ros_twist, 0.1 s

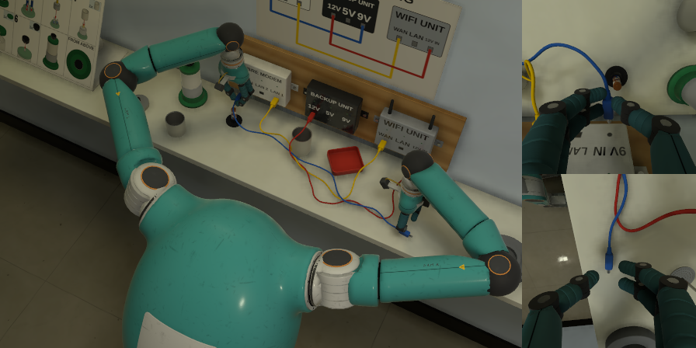R 410 -302 64, 2 -6 -100, 100 -3 2, 23, tips 0 -21 146, 12 20 147, -12 19 147. L 535 261 110, 4 -3 -100, 9 100 -2, 5, tips 0 11 145, 12 -11 146, -12 -12 147. Base. Camera -583 -409 1567, 51 27 -81, 47 -88 0

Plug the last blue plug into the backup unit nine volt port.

right_twist: {linear: {x: 0.008, y: 0.005, z: -0.032}, angular: {x: 0.00, y: 0.00, z: -0.10}}
right_gripper: {position: 0.021}
right_thumb: {thumb_x: 0.000, thumb_y: 0.018, thumb_z: 0.000}
right_index: {index_x: 0.000, index_y: -0.017, index_z: 0.005}
right_middle: {middle_x: 0.000, middle_y: 0.000, middle_z: 0.000}
left_twist: {linear: {x: 0.000, y: 0.000, z: 0.000}, angular: {x: 0.00, y: 0.00, z: 0.00}}
left_gripper: {position: 0.000}
left_thumb: {thumb_x: 0.000, thumb_y: 0.000, thumb_z: 0.000}
left_index: {index_x: 0.000, index_y: 0.000, index_z: 0.000}
left_middle: {middle_x: 0.000, middle_y: 0.000, middle_z: 0.000}
cmd_vel: {linear: {x: 0.000, y: 0.000}, angular: {z: 0.00}}
